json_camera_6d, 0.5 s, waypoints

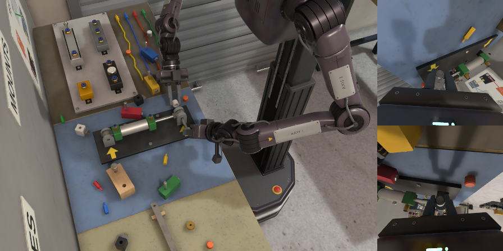R -53 -89 1462, 9 99 10, 90 -12 41, 22. L 2 25 1378, -62 2 79, -79 -7 -61, 21. Base. Camera 1189, 1 -58 -81
{"right": {"position": [-0.053, -0.089, 1.462], "rotation": [-0.423, -0.055, 0.904, 0.902, -0.121, 0.415], "gripper": 0.022}, "left": {"position": [0.002, 0.025, 1.378], "rotation": [-0.048, 0.997, -0.059, -0.786, -0.074, -0.613], "gripper": 0.021}, "base": [0.000, 0.000, 0.000]}

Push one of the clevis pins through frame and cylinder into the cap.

{"right": {"position": [-0.053, -0.089, 1.462], "rotation": [-0.423, -0.055, 0.904, 0.902, -0.121, 0.415], "gripper": 0.000}, "left": {"position": [0.000, 0.021, 1.380], "rotation": [-0.048, 0.997, -0.058, -0.787, -0.073, -0.613], "gripper": 0.000}, "base": [0.000, 0.000, 0.000]}
